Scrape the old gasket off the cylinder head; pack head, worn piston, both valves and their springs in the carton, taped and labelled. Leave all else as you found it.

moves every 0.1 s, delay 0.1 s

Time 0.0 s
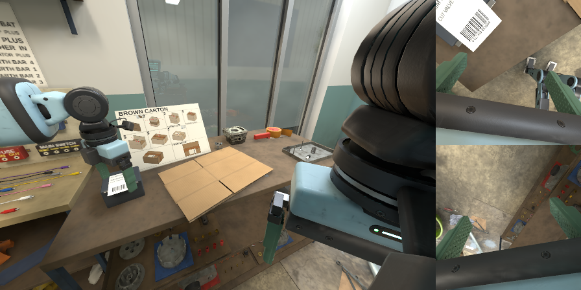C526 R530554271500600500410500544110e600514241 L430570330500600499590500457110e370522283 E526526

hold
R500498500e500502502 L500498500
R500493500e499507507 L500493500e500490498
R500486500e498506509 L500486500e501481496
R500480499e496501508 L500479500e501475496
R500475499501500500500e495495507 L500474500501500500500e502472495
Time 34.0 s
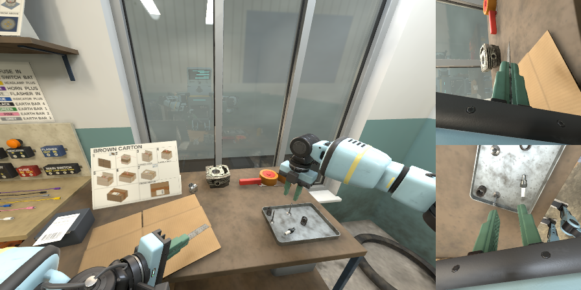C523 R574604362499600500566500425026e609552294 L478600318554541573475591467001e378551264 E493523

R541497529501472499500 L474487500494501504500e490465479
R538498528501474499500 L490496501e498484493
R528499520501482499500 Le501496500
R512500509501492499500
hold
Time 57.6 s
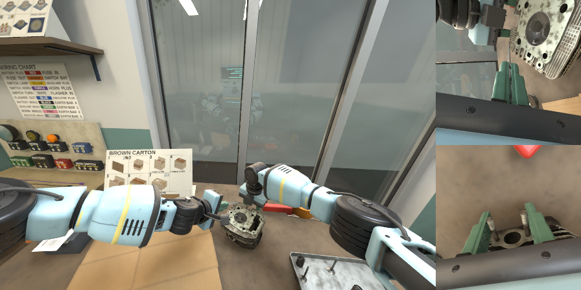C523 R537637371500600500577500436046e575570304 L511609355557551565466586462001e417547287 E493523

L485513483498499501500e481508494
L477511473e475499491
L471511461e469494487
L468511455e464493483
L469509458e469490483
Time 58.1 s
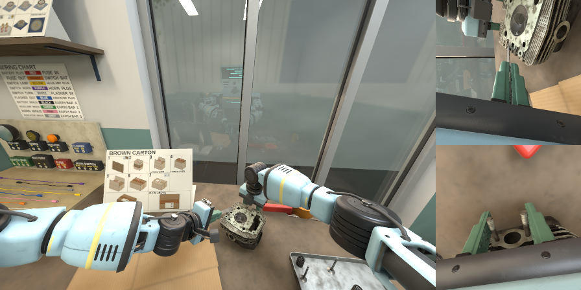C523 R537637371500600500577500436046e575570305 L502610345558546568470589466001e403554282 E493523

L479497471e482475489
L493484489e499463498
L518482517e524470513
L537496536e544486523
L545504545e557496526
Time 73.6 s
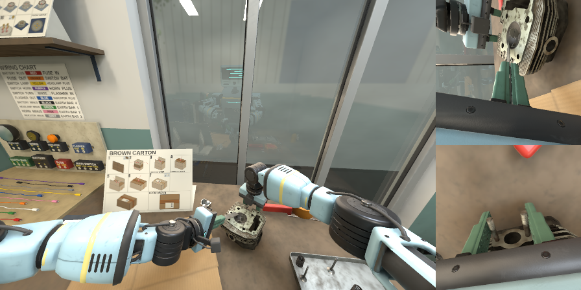C523 R537637371500600500577500436046e575570305 L505610339562544565470590468001e403561282 E493523

L480500471e484474492
L493487490e498462501
L515488517e525467516
L533496539e543482524
L541503548e553492525
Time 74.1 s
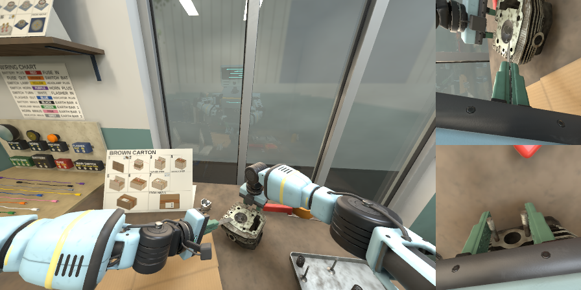C523 R537637371500600500577500436046e576570305 L503607336560550562466586463001e397553279 E493523

L538506545e551497520
L521514525e529509510
L503522504e505519501
L490519490e489517496
L484517483e483507494
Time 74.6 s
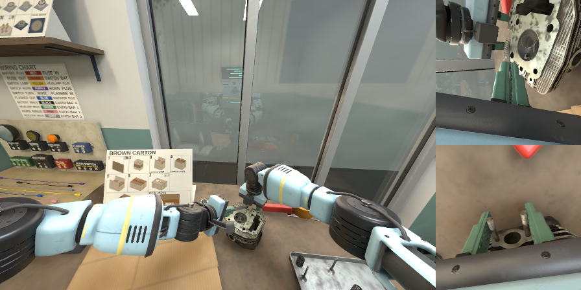C523 R537637371500600500577500436046e575570305 L516610351561548563467588465001e415556287 E493523

L476515471e475499491
L468516459e467494487
L465516454e465491484
L468514457e469488484
L480500471e483475492
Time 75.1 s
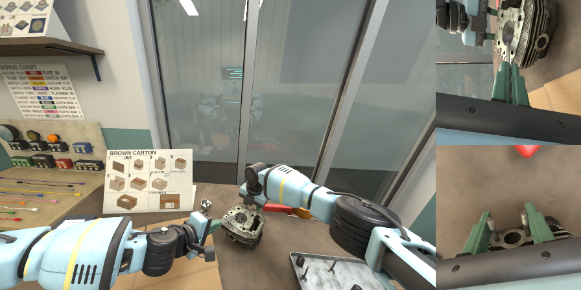C523 R537637371500600500577500436046e575570305 L502610335562544565470590468001e399562279 E493523

L493487490e499463502
L515488517e524468516
L533496539e543481524
L541503548e552491525
L538504545e551497520
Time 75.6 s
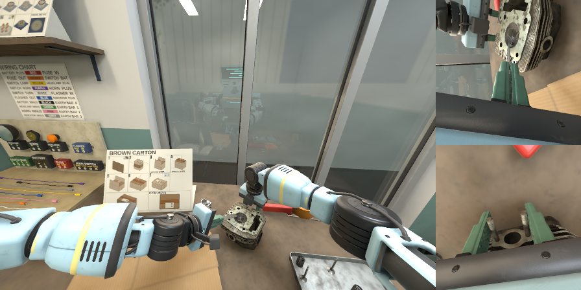C523 R537637371500600500577500436046e575570304 L508607341560551562466586462001e402553282 E493523

L521514525e529509510
L503522503e505518501
L490519490e489517496
L486517485e486507495
L490515487e493497498
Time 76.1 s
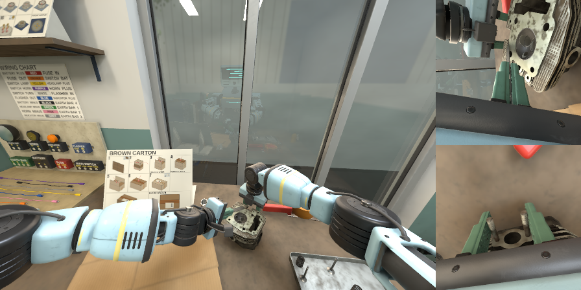C523 R537637371500600500577500436046e575570305 L515611350561547564468588466001e413559286 E493523

Le500490501
L495514492e502486502
Le504483503
Le504482503
Le504482503
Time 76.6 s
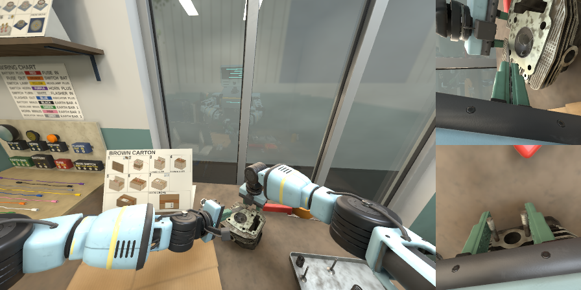C523 R537637371500600500577500436046e575570305 L513610348562544565471590467001e410562285 E493523

L493514490e502482502
L482514475e486483496
L469515459e471485489
L464515453492500506500e464486484
L466513457e469484484
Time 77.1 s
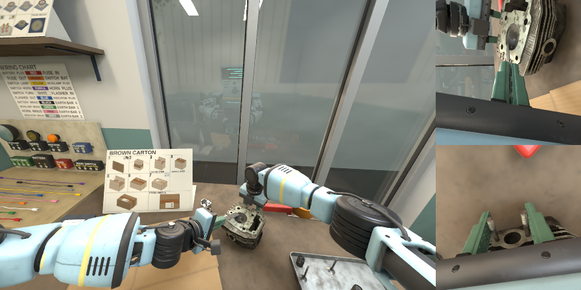C523 R537637371500600500577500436046e575570305 L505610338562544565470590468001e402563281 E493523

L479500470e481474491
L494487489e498462502
L521487518e528467519
L544496540e552481529
L554504549e563493529
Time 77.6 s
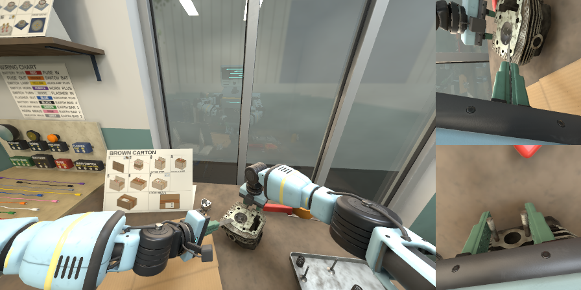C523 R537637371500600500577500436046e576570305 L504607335560550562466586462001e397555279 E493523

L551506546e561498522
L529513526e537509511
L506521504e507518501
L491517491e490516497
L484512483e480509494
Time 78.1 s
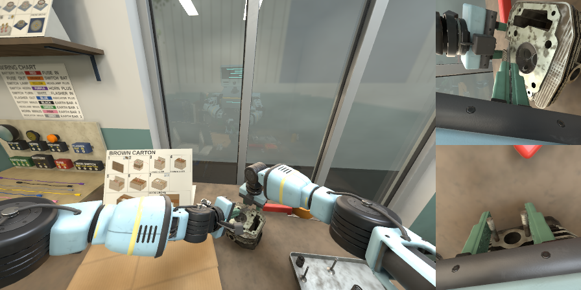C523 R537637371500600500577500436046e575570305 L521611350560550562466587463001e420557288 E493523

L473511467e468502490
L462511452e458497485
L457515444e454494481
L462513450e462487482
L477495469e478475490
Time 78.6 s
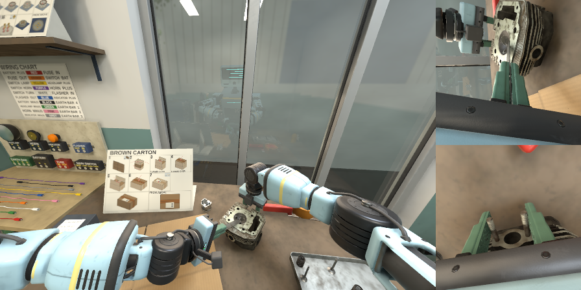C523 R537637370499600500577500436046e576570305 L506610332562545565470590467001e401564280 E493523

L492487486e494465500
L516488518e522470515
L537496542e546481525
L545504552e555490525
L541506549e555496520
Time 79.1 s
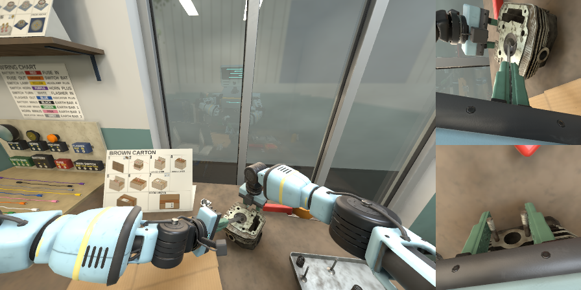C523 R537637371500600500576500436046e575570304 L512607338559551562466586462001e404555282 E493523

L523514528e532508510
L504522504e506519501
L490520490e489517496
L484517482e482508494
L475515469e473499491
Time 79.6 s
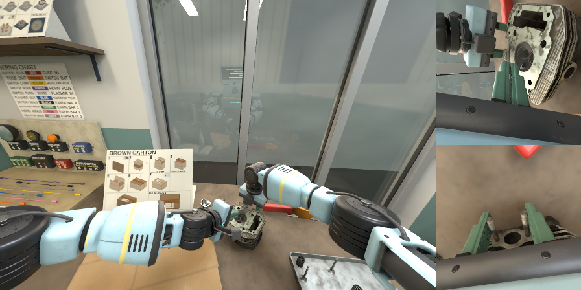C523 R537637371500600500576500435046e575570305 L519610347561547564469588465001e416560287 E493523

L467516456e465495487
L461516450e462492484
L466507456e466489484
L478496468e478478490
L491488486e495467500
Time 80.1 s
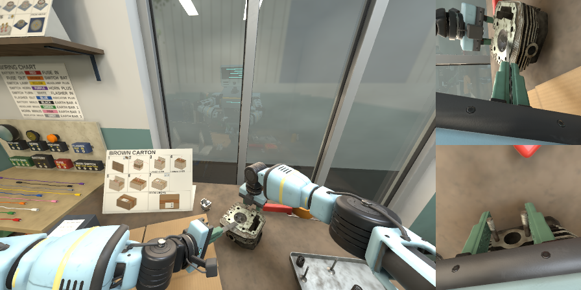C523 R537637371500600500576500435046e575570305 L503610328561545565470589467001e397564278 E493523

L516489517e522469515
L536497542e544482524
L544504552e555491525
L540506550e552496519
L522513528e530508509
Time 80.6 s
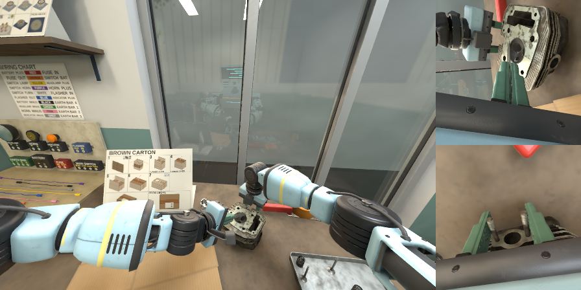C523 R537637370500600500576500436046e575570304 L517608343559552562465586462001e411554285 E493523

L503521504e504518500
L490520490e490517496
L484517482e484507495
L475515469e473499491
L466516457e464496487
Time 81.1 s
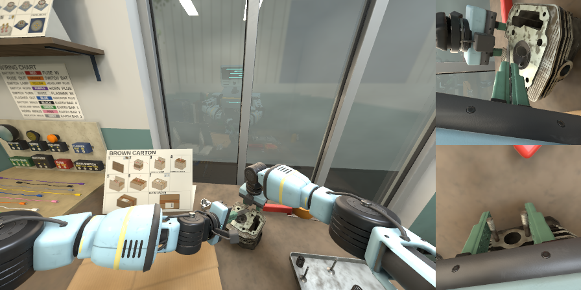C523 R537637371500600500576500435046e575570304 L517610345562545564469589466001e414562286 E493523

L460516450e460493483
L466507455e466489484
L478496468e478478490
L492488486e494468500
L516489518e521469515
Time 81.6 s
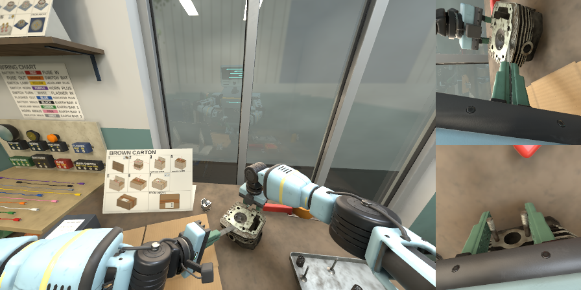C523 R538637371500600500576500435046e575570305 L502609326561548564469588464001e395563277 E493523

L535497542e544481524
L543504552e555490525
L541506549e552497519
L523514528e530509509
L503522504e506518501
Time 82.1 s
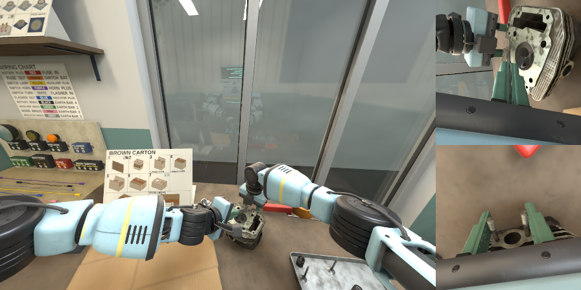C523 R537637370500600500576500436046e575570304 L520609347559552562465586462001e416555287 E493523

L490520490e489516496
L484517482e483508494
L475515470e474499491
L466516457e465496487
L461517450e459494483
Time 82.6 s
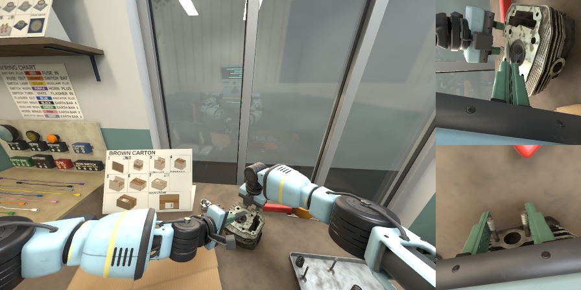C523 R537637371500600500576500436046e575570305 L514610340562545565470589467001e410564284 E493523

L466508455e466489484
L478496468e478478490
L492487486e495467501
L516489517e522468516
L536497542e545480525
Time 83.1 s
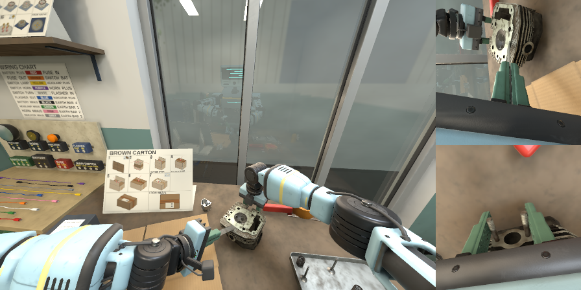C523 R538637371500600500576500436046e576570305 L503606327560549563468587463001e395560277 E493523

L544503553e555490525
L540506549e552496519
L522514527e531507509
L503522504e507518501
L490520490e489517496
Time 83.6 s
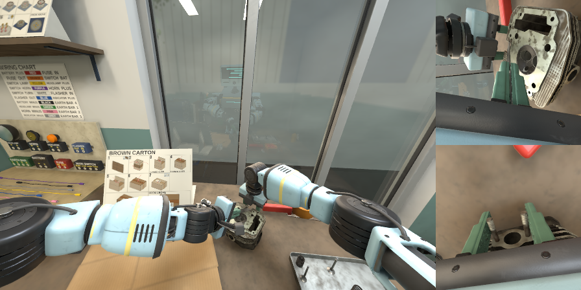C523 R537637371500600500576500436046e575570305 L521610348560551562466586463001e418556288 E493523

L486518485e487507496
L489515488e492497498
Le500492501
L495514493e502489502
Le503487502
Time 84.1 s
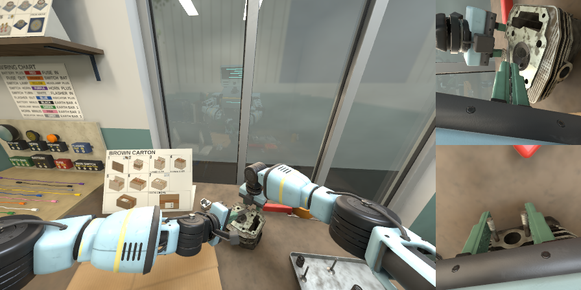C523 R537637371500600500576500436046e575570305 L519610345562545564470589466001e413564285 E493523

Le504485503
Le504485503
Le503485503
Le504485503
L494514490e501485502
L485514473e487488497
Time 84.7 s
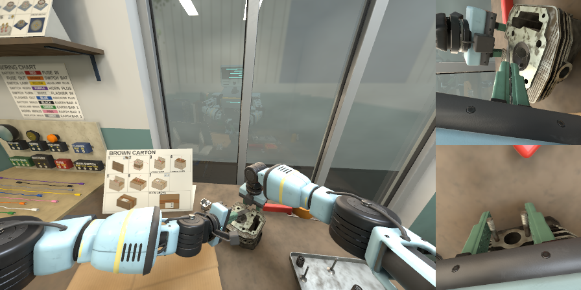C523 R537637371500600500576500435046e575570305 L519610345562545565470589466001e413565285 E493523

L475515453e473491491
L470516444e467493487
L473513447e472489488
L485496462e483478494
L497488481e496468502
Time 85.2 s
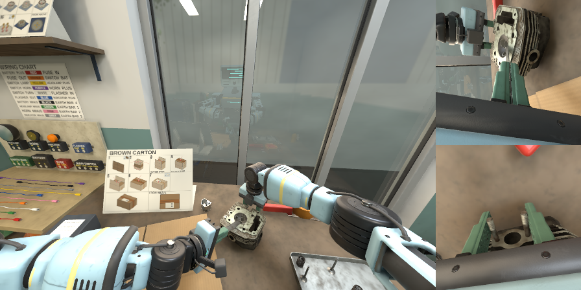C523 R537637370500600500577500436047e575570304 L508610328560544567470590467001e400566279 E493523

R502500502 L516489517e520471514
L536497542e543482522
L544504552e553491522
L541505549e551496517
L522514527e529508508
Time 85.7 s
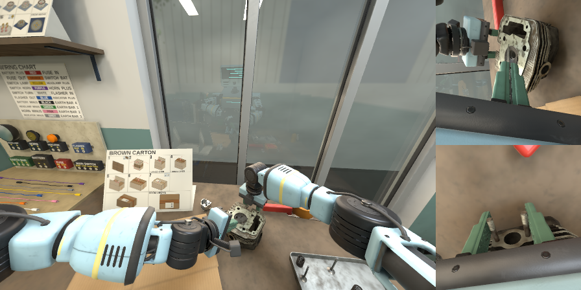C523 R537637370500600500577500436046e575570304 L519608338559551562465586462001e413557286 E493523

L503522504e505518500
L489523490e490516496
L483519482e484506495
L472517468e473498492
L464516457e466494489
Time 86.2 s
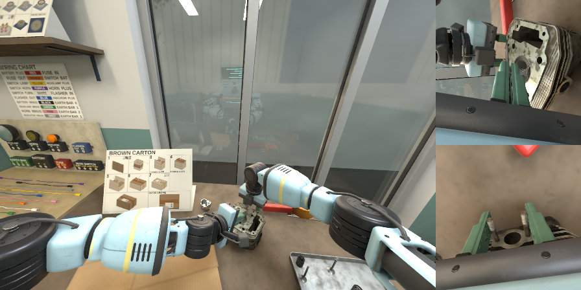C523 R537637370500600500576500436046e575570305 L523610343562545564470589467001e416565286 E493523

L462516453e463493486
L466514453e467490486
L477500469e480478493
L493488490491500506500e499466504
L521489518e525470517
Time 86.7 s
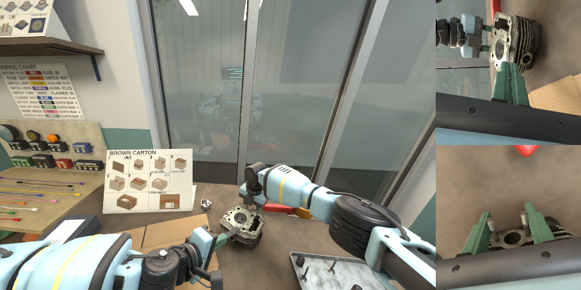C523 R537637371500600500576500436046e575570305 L507609323562545565470589466001e398566278 E493523

L545497542e551482525
L555504552e564491525
L551505550e561496518
L530513529e538507508
L506522506e509517500
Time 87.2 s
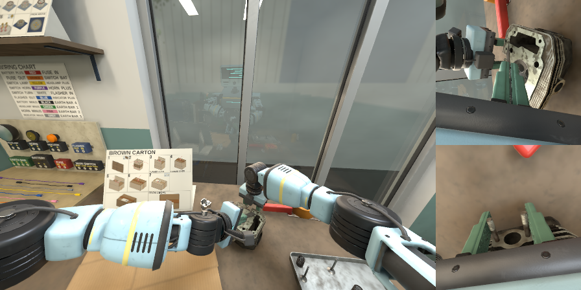C523 R537637370500600500577500436046e575570304 L528608343559552561465585461001e423557288 E493523

L491520491e491517497
L484517483e483509496
L472515467e470501493
L460516451e458498488
L455517445e456496485
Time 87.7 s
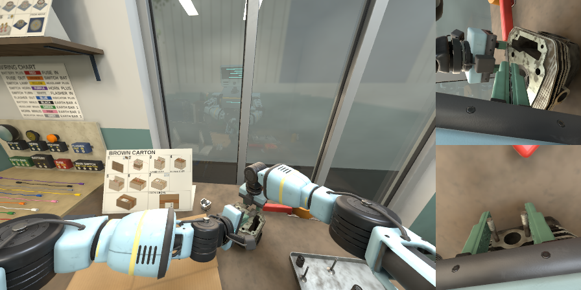C523 R537637370500600500576500435046e575570305 L526610339562545564470589467001e417566286 E493523

L457515448e459493484
L472502464e475481492
L489488486e494468502
L515489518e522468515
L538496546e545479522
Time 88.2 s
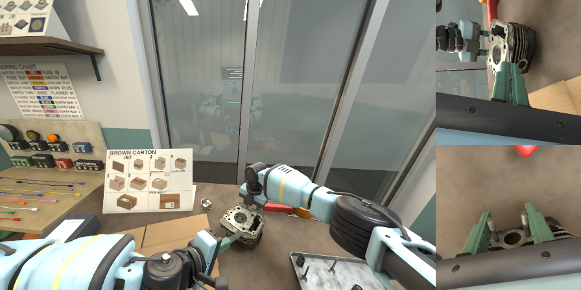C523 R538637371500600500576500435046e576570305 L510608320561548563468588464001e400564280 E493523

L548504557e557490522
L546504556e558494517
L528512535e537504508
L507521509e511516501
L492521492e492517497
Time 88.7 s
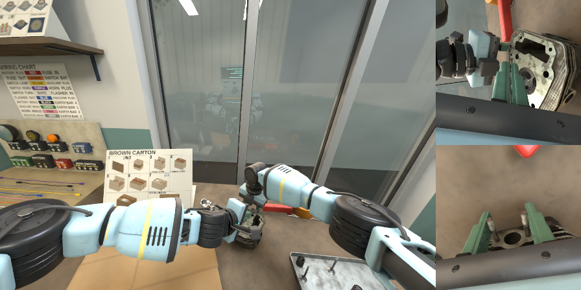C523 R537637370500600500576500436046e575570304 L530609345559552561465586462000e425559289 E493523

L485517484e484509496
L473515469e471502493
L461516452e459498489
L456517445e455497485
L457516447e459493484
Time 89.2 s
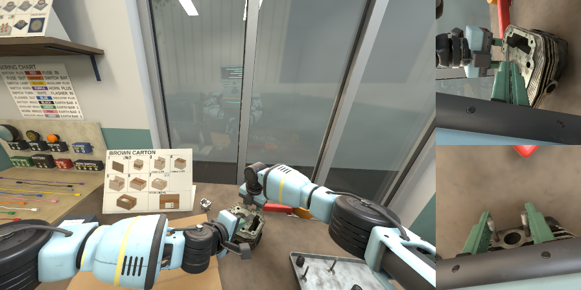C523 R537637371500600500576500435046e575570305 L522610335562544565470590467001e413567285 E493523

L470503462e473481491
L486489483e492468501
L512489514e517470513
L537495543e542481521
L548503557e556489522
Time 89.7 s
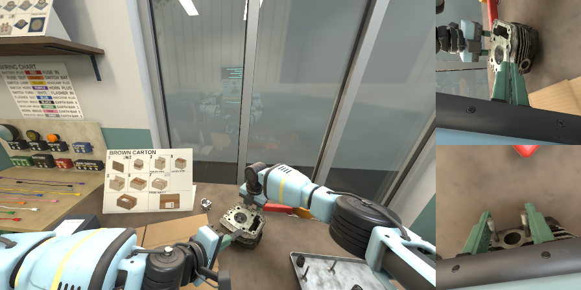C523 R538637371500600500576500435046e575570305 L512606323560549563467587463001e403562281 E493523

L547504557e559492518
L530511538e540502509
L509521512e514515501
L493521493e493517497
L486518485e485511496
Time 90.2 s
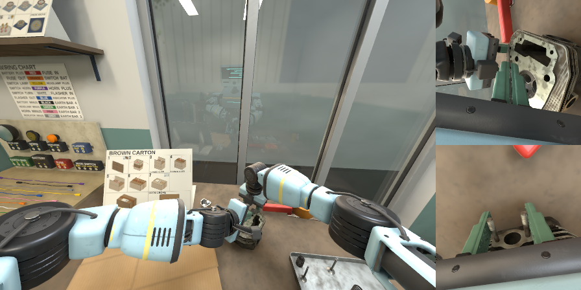C523 R537637371500600500576500435046e575570305 L531610345560551562466586463001e426561289 E493523

L474516470e472504493
L461515453e459499489
L455517445e455496486
L457517446492500506500e458494484
L469505460e472484490
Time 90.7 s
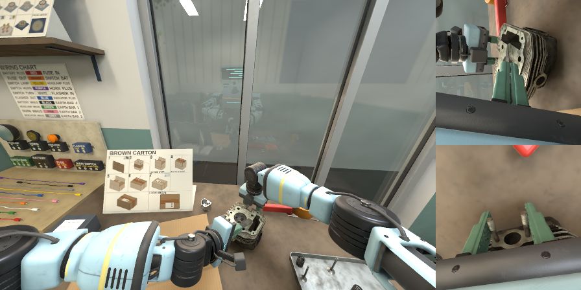C523 R538637371500600500576500435046e575570305 L518610330562544565471590467000e409569283 E493523

L484490480e489470500
L509488512e516468513
L534494541e541478521
L547503556e554489522
L547505558e558493518
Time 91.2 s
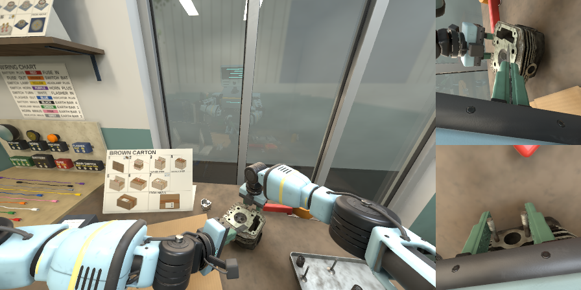C523 R537637371500600500576500435046e575570305 L517607328560551562466586462001e408561284 E493523

L532510541e543501510
L511520514e516514502
L494522494e495518497
L486518485e485512496
L486516485e487501497
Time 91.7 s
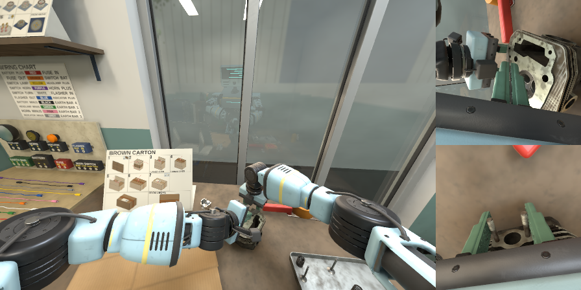C523 R537637371500600500576500435046e575570305 L531610345561549563467587464001e425564288 E493523

Le495494500
Le499491501
Le501489502
Le503487503
Le504486503
